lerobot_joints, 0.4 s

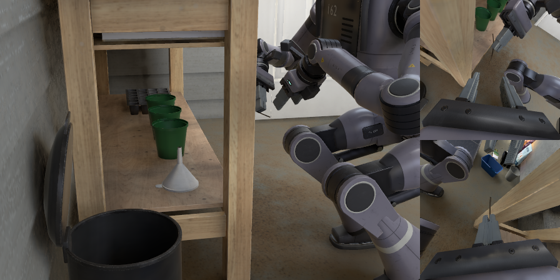R joints 10 48 -32 130 73 -62 103, 321 -103 262, 13 74 -66, 78 33 53, 3. L joints 49 48 -70 141 58 -57 -161, 290 37 314, 16 -69 -70, -93 -34 13, 47. Torso joints 8. Camera 716 1249 641, -17 -93 -32, -98 18 0
{"right_j1.pos": 10.4, "right_j2.pos": 48.3, "right_j3.pos": -31.8, "right_j4.pos": 130.3, "right_j5.pos": 72.6, "right_j6.pos": -61.8, "right_j7.pos": 102.8, "right_grip.pos": 3, "left_j1.pos": 48.9, "left_j2.pos": 48.5, "left_j3.pos": -69.8, "left_j4.pos": 141.0, "left_j5.pos": 57.6, "left_j6.pos": -57.4, "left_j7.pos": -160.6, "left_grip.pos": 50, "t1.pos": 7.8}

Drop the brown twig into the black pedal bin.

{"right_j1.pos": 14.9, "right_j2.pos": 45.5, "right_j3.pos": -34.3, "right_j4.pos": 131.0, "right_j5.pos": 74.8, "right_j6.pos": -64.9, "right_j7.pos": 98.1, "right_grip.pos": 0, "left_j1.pos": 48.9, "left_j2.pos": 48.5, "left_j3.pos": -69.8, "left_j4.pos": 141.0, "left_j5.pos": 57.6, "left_j6.pos": -57.4, "left_j7.pos": -160.6, "left_grip.pos": 50, "t1.pos": 7.8}
